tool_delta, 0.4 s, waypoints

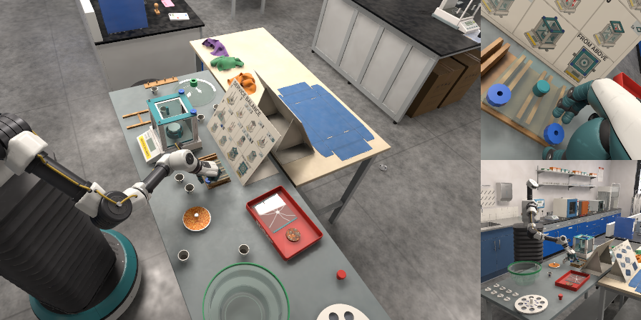R -73 1066 782, 0 100 0, 89 0 45, 38, tips 15 20 125, 24 73 125, 6 73 126, -10 40 66, -21 39 59. Base. Camera 1123, 5 76 64, 100 -6 0

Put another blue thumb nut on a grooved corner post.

R500500508500500500492t500507500i500495500m500495500r500500499l501500500 B500500500
